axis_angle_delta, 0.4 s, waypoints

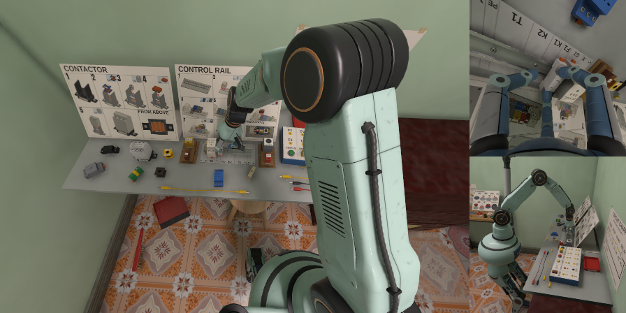R 459 276 49, 0 26 -97, 2 97 26, 39, tips 0 -26 145, 25 13 146, -25 13 146. Base. Camera 39 213 673, 51 2 -86, 4 -100 0

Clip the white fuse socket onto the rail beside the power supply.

position: 0.1 0.5 -0.5; rotation: 0.66 -0.66 -0.37 1.3; gripper: 2.4; thumb: 0.0 0.0 0.0; index: -0.4 -0.1 -0.1; middle: 0.4 -0.1 -0.1
base: 0.0 0.0 0.0
